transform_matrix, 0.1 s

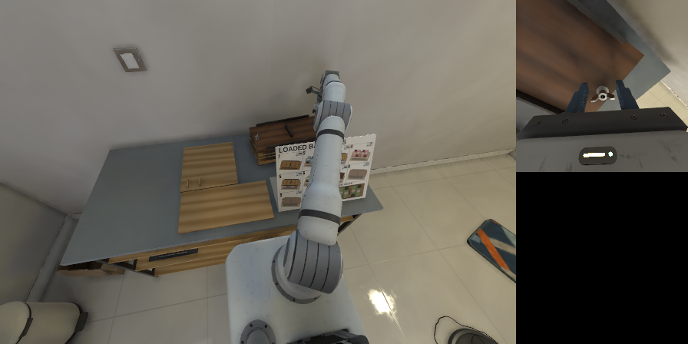R 740 -326 135, 0 0 -100, 70 -72 0, 47. Base. Head -10 53. Camera -3 137 755, 59 -11 -80, -18 -98 0
matrix: 0.716 0.698 -0.002 0.740 0.698 -0.716 -0.003 -0.326 -0.004 0.001 -1.000 0.135; gripper: 0.047
base: 0.000 0.000 0.000
head: -0.178 0.929

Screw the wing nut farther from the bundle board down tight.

matrix: 0.716 0.698 -0.002 0.725 0.698 -0.716 -0.003 -0.321 -0.003 0.001 -1.000 0.135
